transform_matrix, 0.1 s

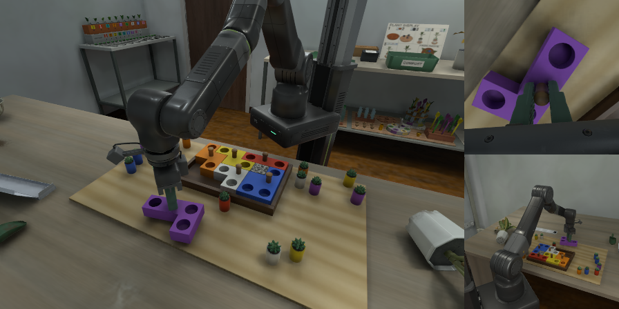R 645 288 63, 0 0 -100, -14 -99 0, 16. Base. Camera 715 707 454, -40 -74 -54, -88 48 0
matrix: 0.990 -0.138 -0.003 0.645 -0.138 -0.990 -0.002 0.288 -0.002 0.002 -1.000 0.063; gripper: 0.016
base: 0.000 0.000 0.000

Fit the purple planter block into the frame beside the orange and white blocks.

matrix: 0.998 -0.063 0.000 0.641 -0.063 -0.998 -0.002 0.285 0.000 0.002 -1.000 0.090; gripper: 0.000
